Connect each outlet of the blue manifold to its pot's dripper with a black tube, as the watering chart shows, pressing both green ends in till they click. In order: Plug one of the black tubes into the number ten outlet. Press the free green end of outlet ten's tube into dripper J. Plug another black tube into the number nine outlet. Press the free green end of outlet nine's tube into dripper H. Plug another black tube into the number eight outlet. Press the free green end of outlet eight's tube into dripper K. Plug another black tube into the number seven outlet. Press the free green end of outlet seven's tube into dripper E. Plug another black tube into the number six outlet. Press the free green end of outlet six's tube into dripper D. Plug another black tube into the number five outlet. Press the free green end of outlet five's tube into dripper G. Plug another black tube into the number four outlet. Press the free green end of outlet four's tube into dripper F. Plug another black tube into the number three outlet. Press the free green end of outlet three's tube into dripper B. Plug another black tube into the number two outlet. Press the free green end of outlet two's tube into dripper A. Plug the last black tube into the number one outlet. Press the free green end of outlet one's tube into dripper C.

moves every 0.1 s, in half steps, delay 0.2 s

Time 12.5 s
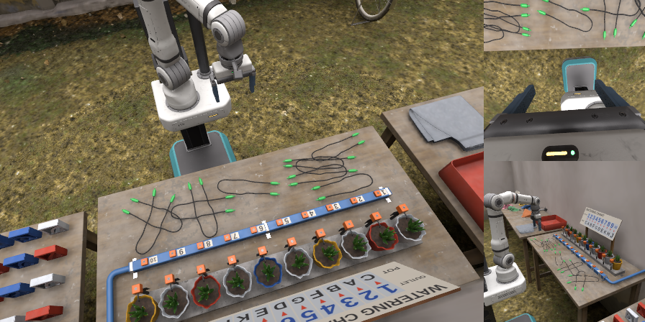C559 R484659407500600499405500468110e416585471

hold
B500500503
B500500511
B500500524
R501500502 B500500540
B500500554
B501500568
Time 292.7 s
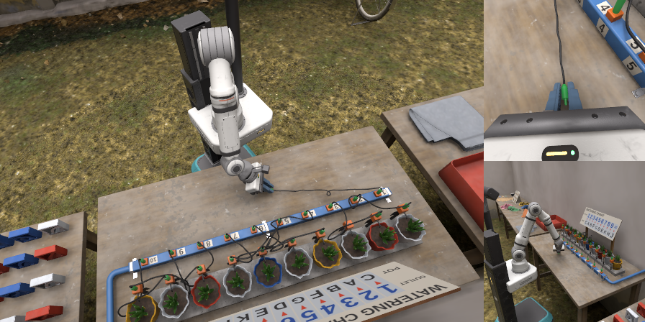C559 R515741358561579493489500401012e473614410

R488500499
R488500499
R489500501
R488500502
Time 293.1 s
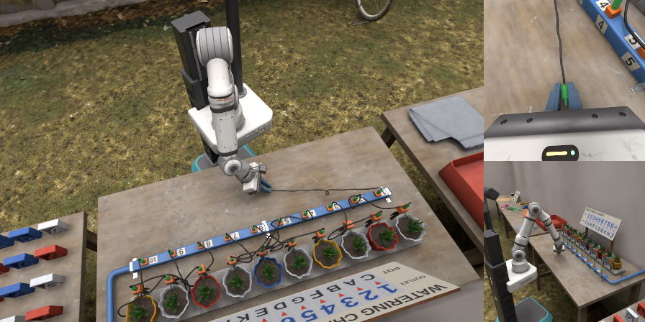C559 R512741358561579493489500401012e471614409

hold
R496500500
hold
hold
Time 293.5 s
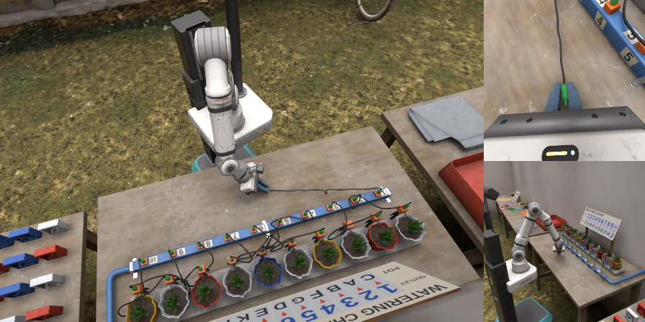C559 R510741358561579493489500401012e471614409

hold
R496500500498498501500
R494500501496498502500
R494500501494498501500
R494500501494498501500
R492500502496498500500
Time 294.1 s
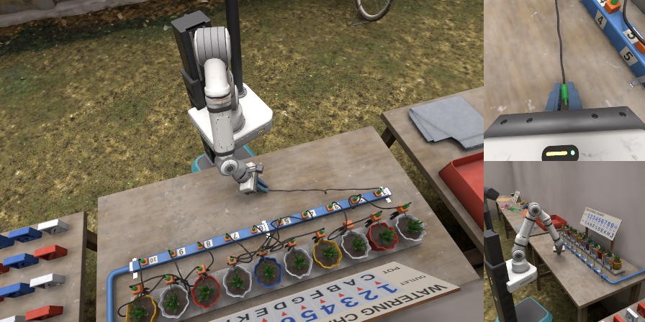C559 R509741359561579492490497401012e470614410

R492500502496500500500
R492500502496500502500
R494500501495498503500
R494500501494498501500
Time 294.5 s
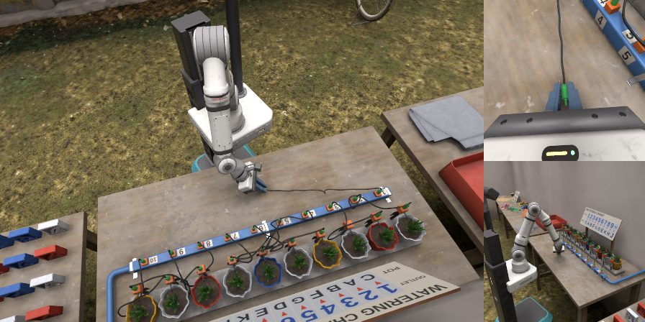C559 R508741359561579490490494401012e470614411

R492500502496498500500
R491500500496498500500
R494500501496498500500
R494500501495500503500
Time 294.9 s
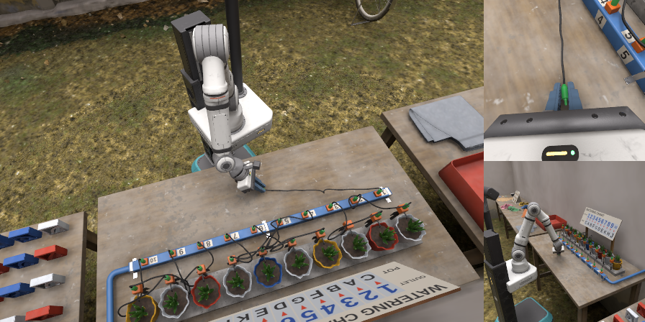C559 R506741359561578487492490401012e469613411

R494498501496500502500
hold
R497500499
R498500501498500501500
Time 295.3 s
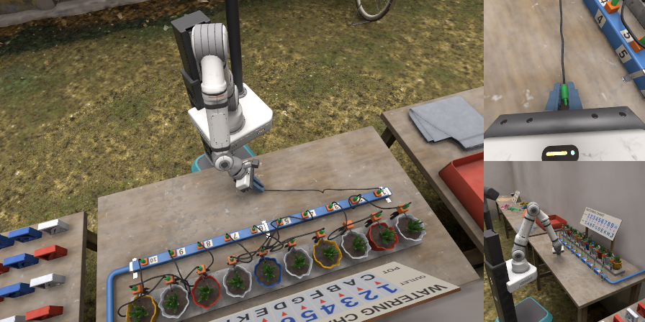C559 R505741359561578486493487401012e469613412

hold
hold
hold
R496502500503500501500
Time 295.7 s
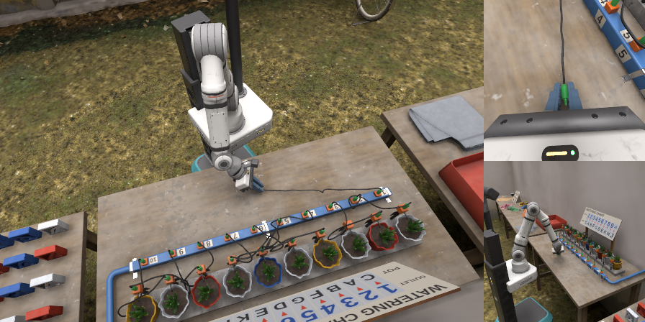C559 R505741359560578485493487401012e469613412

R491502500504500500500
R491502500504502500500
R491502500504502500500
R492502502504500500500
